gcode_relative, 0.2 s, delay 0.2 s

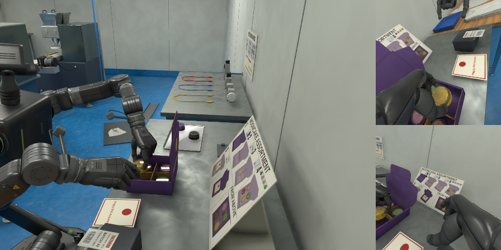R 562 -289 211, 18 49 -85, 93 19 31, 48, tips 15 4 125, 15 90 126, 6 44 74, -10 41 66, -21 39 60. L 537 -38 103, -12 -12 -99, -74 67 1, 32, tips 14 -15 124, 15 -78 125, 6 -45 65, -10 -42 57, -22 -42 52. Base. Camera 782 -867 656, -7 91 -42, 100 9 2

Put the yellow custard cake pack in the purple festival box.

T1 G91 G1 X-0.2 Y0.4 Z0.2 A0.0 B0.0 C0.0 S48.0
T2 G91 G1 X0.0 Y0.0 Z0.0 A0.0 B0.0 C0.0 S16.8
